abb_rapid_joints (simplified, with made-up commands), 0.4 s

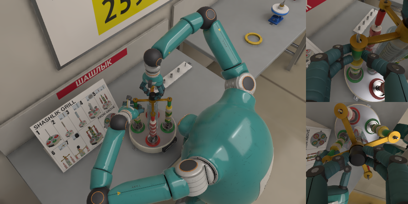R joints 135 52 -94 109 -55 80 63, 367 -48 341, 1 -1 -100, -97 -25 -1, 21, tips 0 -19 145, 12 18 146, -12 19 146. L joints 73 64 -54 123 -91 41 -91, 432 2 269, 22 -79 -57, -96 -27 0, 11, tips 0 15 145, 12 -13 146, -12 -14 146. Torso joints 473. Base. Camera -37 625 1334, 31 -51 -80, -86 -51 0
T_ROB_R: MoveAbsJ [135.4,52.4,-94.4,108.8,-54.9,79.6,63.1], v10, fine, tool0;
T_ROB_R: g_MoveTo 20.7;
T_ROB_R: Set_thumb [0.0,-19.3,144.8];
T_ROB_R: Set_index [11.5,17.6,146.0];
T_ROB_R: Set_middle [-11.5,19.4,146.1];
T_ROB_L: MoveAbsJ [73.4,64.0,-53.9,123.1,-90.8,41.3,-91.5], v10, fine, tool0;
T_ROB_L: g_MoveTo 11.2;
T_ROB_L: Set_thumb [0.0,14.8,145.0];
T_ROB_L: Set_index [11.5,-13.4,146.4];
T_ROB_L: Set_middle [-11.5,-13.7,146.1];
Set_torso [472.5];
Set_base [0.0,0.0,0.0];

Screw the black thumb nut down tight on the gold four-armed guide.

T_ROB_R: MoveAbsJ [141.4,51.4,-103.4,109.1,-50.3,74.0,107.5], v100, fine, tool0;
T_ROB_R: g_MoveTo 5.8;
T_ROB_R: Set_thumb [0.0,-1.5,137.3];
T_ROB_R: Set_index [11.5,5.2,141.7];
T_ROB_R: Set_middle [-11.5,6.1,141.3];
T_ROB_L: MoveAbsJ [72.7,63.8,-54.3,122.7,-90.7,41.0,-92.0], v10, fine, tool0;
T_ROB_L: g_MoveTo 0.0;
T_ROB_L: Set_thumb [0.0,4.6,140.8];
T_ROB_L: Set_index [11.5,-6.3,144.0];
T_ROB_L: Set_middle [-11.5,-7.7,144.0];
Set_torso [475.0];
Set_base [-0.1,0.0,0.0];
